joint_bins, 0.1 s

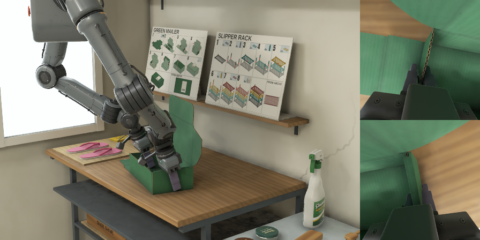R joints 27 21 -81 76 -24 -52 91, 372 -50 22, 27 5 -96, 18 -98 0, 13. L joints -20 16 -26 93 15 -51 28, 323 208 30, 36 7 -93, 18 -98 0, 16. Torso joints 681. Base. Camera -10 -1869 695, 21 95 -23, 98 -22 0

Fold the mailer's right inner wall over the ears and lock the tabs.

128 128 128 128 128 128 128 0 124 131 127 140 133 121 126 45 128 128 128 128
